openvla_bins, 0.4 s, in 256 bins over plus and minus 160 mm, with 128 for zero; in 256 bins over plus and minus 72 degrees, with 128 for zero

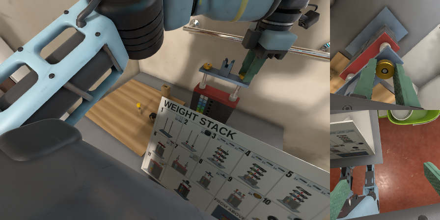R 341 138 74, -1 67 74, 89 34 -30, 110. L 239 -105 370, -1 66 75, -6 75 -66, 26. Base. Head 27 48. Camera 515, 0 -67 -74

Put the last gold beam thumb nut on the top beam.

128 128 128 128 128 128 255 128 128 128 127 183 191 0 128 128 128 128 128
